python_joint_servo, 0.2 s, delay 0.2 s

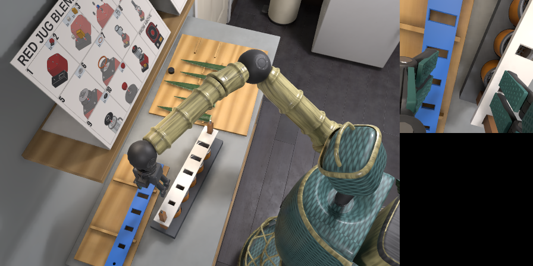R joints 123 -1 83 86 -55 -88 -22, 588 291 1016, -2 -2 -100, -96 -27 3, 75. Torso joints 433. Base. Camera 145 605 2223, 31 -41 -86, -80 -60 0
arm.servo_j([2.146, -0.015, 1.451, 1.499, -0.967, -1.527, -0.391])
arm.gripper.move(0.075)
torso.move(0.433)
base.move(0.000, 0.000, 0.000)

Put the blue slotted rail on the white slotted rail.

arm.servo_j([2.080, -0.159, 1.417, 1.335, -1.013, -1.499, -0.460])
